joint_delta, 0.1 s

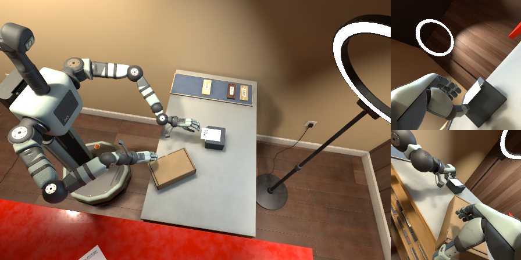R joints 89 41 91 102 48 13 -55, 544 -59 985, -5 27 -96, 90 44 8, 81, tips 12 -10 103, 18 88 104, 3 89 105, -11 89 102. L joints 85 27 58 70 -13 54 -69, 746 194 963, 71 13 -69, -68 -12 -72, 26, tips 13 -20 105, 17 -58 106, 4 -59 105, -10 -59 102. Torso joints 768. Base. Camera 850 -510 2179, -7 50 -86, 96 27 7

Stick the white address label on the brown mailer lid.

R500500500501500501500500t500500500i501499500m500500500 L433408379324334510522500t500500500i500500500 B500500500
